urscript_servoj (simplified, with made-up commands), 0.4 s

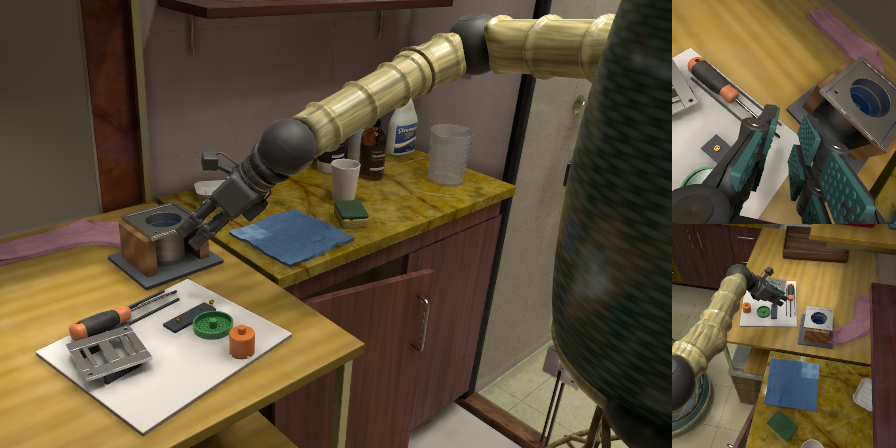R joints 82 33 76 112 34 60 -103, 772 40 152, 63 25 -73, 37 -93 1, 21. Torso joints 818. Base. Camera 61 724 635, 48 -76 -43, -83 -56 6
servoj([1.4345, 0.5677, 1.3341, 1.9501, 0.5902, 1.0413, -1.8037])
rq_move(206)
set_torso([0.818])
set_base([0.000, 0.000, 0.0000])

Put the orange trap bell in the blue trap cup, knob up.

servoj([1.3874, 0.5426, 1.3100, 2.0907, 0.4894, 1.1037, -1.7571])
